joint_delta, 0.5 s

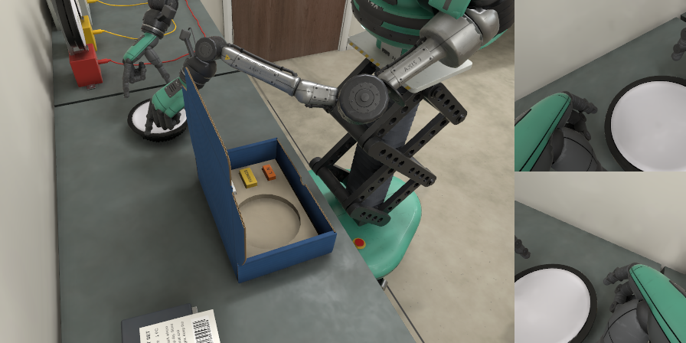R joints 76 53 -79 78 87 -38 27, 641 -221 69, -2 43 -90, 100 5 1, 72, tips 15 -13 123, 15 105 123, 7 43 75, -10 40 66, -22 39 59. L joints 62 2 -53 69 18 -75 55, 630 -58 64, 0 -14 -99, -100 -6 0, 72, tips 15 12 123, 16 -106 124, 6 -44 74, -10 -40 66, -21 -39 60. Torso joints 241. Base. Camera 781 716 687, -31 -62 -72, -90 44 1

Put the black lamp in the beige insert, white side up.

R482471468475487549509499t500500501i500500501m500500500r500500499l500500500 L489472487439479551508500t500500500i500500500m500500500r500500500l500500500 B500500500
